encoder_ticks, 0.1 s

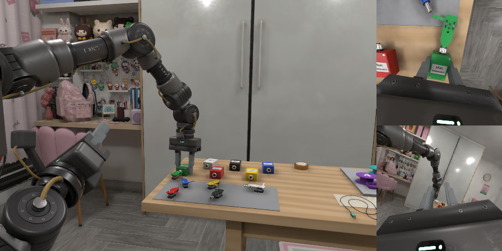R joints 54 22 -87 115 14 14 -159, 382 123 249, -8 92 39, 82 -17 55, 27. L joints -56 129 -20 78 -6 36 -158, 408 686 17, -1 -7 -100, -98 20 0, 40. Torso joints 637. Camera 674 -374 348, -23 96 -15, 97 23 0
2659,2300,1061,3351,2204,2213,244,27,1410,3521,1818,2940,1978,2459,250,40,637

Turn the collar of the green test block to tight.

2659,2300,1061,3351,2204,2213,244,27,1409,3521,1819,2942,1978,2456,251,53,637
